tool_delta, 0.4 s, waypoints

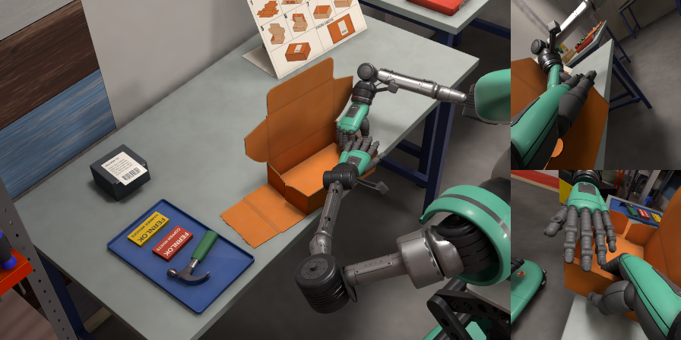R 214 1327 1385, 21 92 -32, -74 -7 -67, 5, tips 14 41 123, 21 62 124, 4 61 125, -12 60 122, -29 60 109. L 206 1318 1279, 14 93 33, -38 36 -85, 29, tips 55 -104 74, 27 -143 97, 4 -154 102, -18 -145 97, -40 -123 85. Base. Camera 2140, -5 70 71, 100 6 0

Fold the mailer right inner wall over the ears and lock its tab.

R499496522501511503495t502511496i500496499m500498499r500498499l501500500 L498503513500501500500t500500500i500499499m500500500r500500500l500501500 B500500500
